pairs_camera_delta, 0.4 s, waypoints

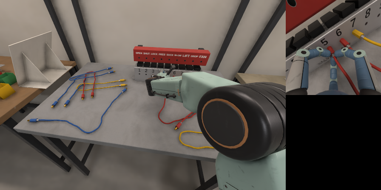R 149 -103 724, 39 -25 89, 40 91 9, 9, tips 0 -16 132, 10 6 135, -9 6 135. Base. Camera 1318, 0 -75 -66

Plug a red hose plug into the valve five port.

position x=+0 y=+2 z=-2 rotation rx=-0.1 ry=+0.1 rz=+0.1 grip=+24 thumb thumb_x=+0 thumb_y=-8 thumb_z=+1 index index_x=+11 index_y=+6 index_z=-2 middle middle_x=-12 middle_y=+7 middle_z=-2 | base forward=+0 left=+0 turn_left=+0.0
